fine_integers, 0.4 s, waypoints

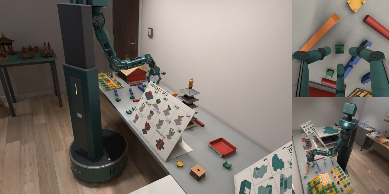R 376 -331 79, -1 0 -100, -84 54 0, 46, tips 0 -33 152, 26 15 151, -26 15 152. Base. Camera -997 -1025 729, 78 43 -45, 51 -86 5
37621,-33060,7888,15030,-27504,-12,4595,0,-3298,15183,2632,1520,15129,-2637,1523,15157,0,0,0

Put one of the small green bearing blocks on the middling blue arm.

38226,-32120,5888,15093,-27540,-48,5112,0,-3352,15259,2938,1654,15228,-2883,1687,15268,1,0,0
